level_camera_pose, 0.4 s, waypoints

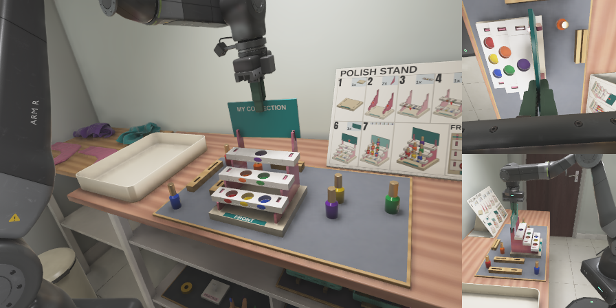R 43 186 663, 4 100 -2, 51 0 86, 3. Base. Camera 436, -7 41 91, 99 16 0
R511547416504600498551500586003 B500500500

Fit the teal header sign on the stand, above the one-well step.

R510548416504600498550500587000
